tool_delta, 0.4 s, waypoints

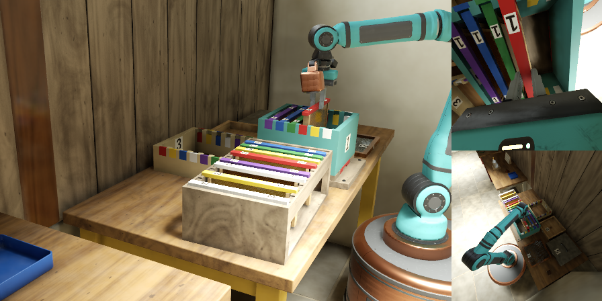R 322 376 1626, 0 100 0, 88 0 -47, 19. Camera 609, 1 32 95, 100 -3 0

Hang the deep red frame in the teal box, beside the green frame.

R500500527500500500481
